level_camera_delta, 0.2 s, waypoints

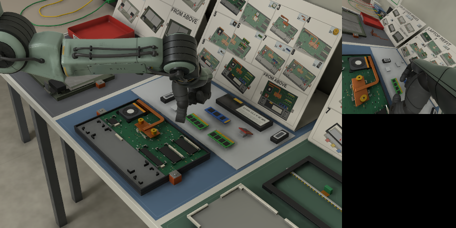R 21 725 1024, -1 100 1, 31 -1 95, 25, tips 22 24 129, 22 85 130, 8 52 90, -13 49 80. Base. Camera 790, -2 58 81, 100 3 0

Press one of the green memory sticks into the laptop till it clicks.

R520499490500516499499t500501500i500499500m500500500r500500500 B500500500
